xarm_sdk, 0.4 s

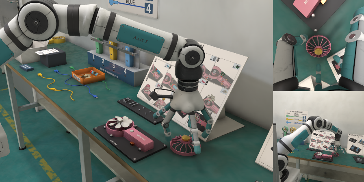R 631 -368 57, 0 0 -100, 99 -12 0, 101, tips 0 -59 147, 113 -37 129, 34 47 147, -35 47 147, -108 -35 133. Base. Camera 63 -948 545, 51 76 -40, 83 -56 0
arm.set_servo_cartesian([630.6, -367.5, 56.6, 179.7, 0.2, 83.3])
arm.set_gripper_position(545)
arm.move_thumb(0.0, -58.8, 146.9)
arm.move_index(113.1, -36.7, 128.9)
arm.move_middle(34.4, 47.3, 146.6)
arm.move_ring(-34.7, 47.5, 146.7)
arm.move_little(-108.4, -34.9, 133.3)
base.move(0.0, 0.0, 0.0)

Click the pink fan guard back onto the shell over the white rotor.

arm.set_servo_cartesian([632.1, -369.5, 41.0, 180.2, 0.0, 83.3])
arm.move_thumb(0.0, -58.5, 146.8)
arm.move_index(113.7, -37.0, 128.4)
arm.move_middle(34.3, 47.5, 146.6)
arm.move_ring(-34.7, 47.0, 146.3)
arm.move_little(-112.3, -36.1, 129.4)
base.move(0.1, 0.1, 0.0)
